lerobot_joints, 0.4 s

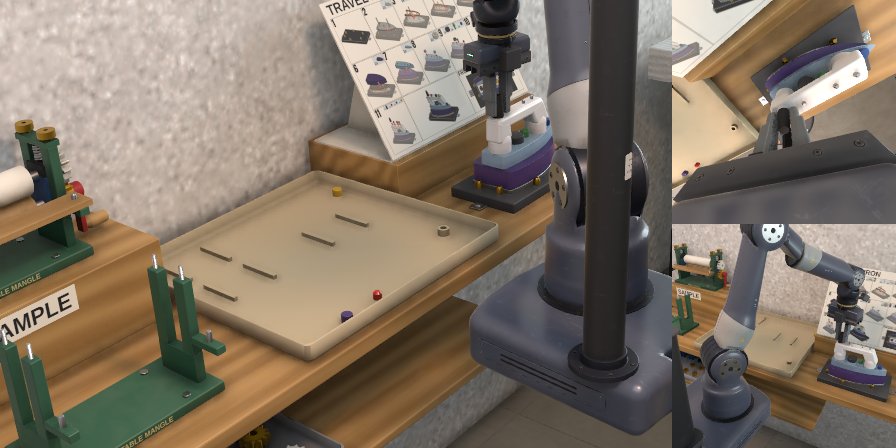R joints 31 25 88 0 67 -21, 421 -222 168, 0 -1 -100, -19 -98 1, 19. Torso joints 512. Base. Camera -758 1189 850, 68 -59 -44, -68 -73 -8
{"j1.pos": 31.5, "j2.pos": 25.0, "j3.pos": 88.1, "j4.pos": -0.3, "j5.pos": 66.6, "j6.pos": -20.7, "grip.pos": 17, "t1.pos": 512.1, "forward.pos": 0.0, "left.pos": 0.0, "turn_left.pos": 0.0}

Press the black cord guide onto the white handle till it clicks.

{"j1.pos": 31.6, "j2.pos": 26.2, "j3.pos": 88.8, "j4.pos": -0.1, "j5.pos": 65.1, "j6.pos": -20.9, "grip.pos": 8, "t1.pos": 510.8, "forward.pos": 0.0, "left.pos": 0.0, "turn_left.pos": 0.0}
